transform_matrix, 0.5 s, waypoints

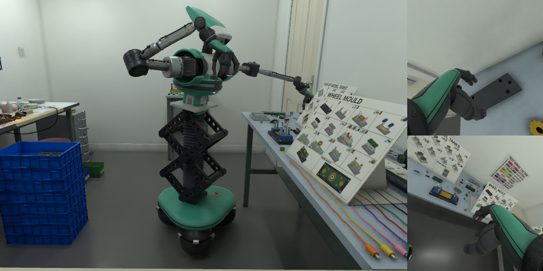R 331 -345 1125, 1 0 -100, 97 26 1, 68, tips 15 5 124, 23 88 125, 6 88 125, -10 40 66, -21 39 59. L 562 652 858, 2 2 -100, -73 -68 -3, 70, tips 15 -4 124, 24 -89 125, 6 -90 125, -10 -40 66, -21 -39 60. Base. Camera 841 -1438 1164, -47 84 -26, 87 49 2
right matrix: -0.262 0.965 0.008 0.331 0.965 0.262 0.002 -0.345 0.000 0.008 -1.000 1.125; gripper: 0.068; thumb: 0.015 0.005 0.124; index: 0.023 0.088 0.125; middle: 0.006 0.088 0.125; ring: -0.010 0.040 0.066; little: -0.021 0.039 0.059
left matrix: 0.679 -0.734 0.022 0.562 -0.734 -0.678 0.023 0.652 -0.002 -0.032 -0.999 0.858; gripper: 0.070; thumb: 0.015 -0.004 0.124; index: 0.024 -0.089 0.125; middle: 0.006 -0.090 0.125; ring: -0.010 -0.040 0.066; little: -0.021 -0.039 0.060
base: 0.000 0.000 0.000

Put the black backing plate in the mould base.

left matrix: 0.678 -0.735 0.022 0.574 -0.735 -0.678 0.023 0.640 -0.002 -0.032 -0.999 0.819; index: 0.024 -0.090 0.125; little: -0.021 -0.039 0.059
